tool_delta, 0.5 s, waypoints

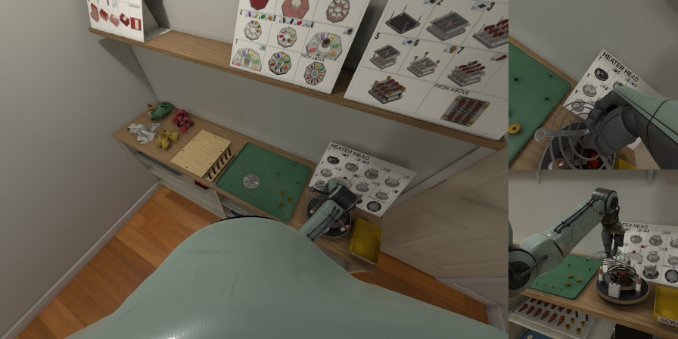R 354 765 361, 0 100 0, 54 0 84, 11, tips 19 41 148, 31 70 149, 8 72 149, -13 51 68. Base. Camera 1807, 0 83 56, 100 0 0

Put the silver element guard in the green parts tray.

R681544504500500493489t502517495i498492497m500491496r500500500 B500500500
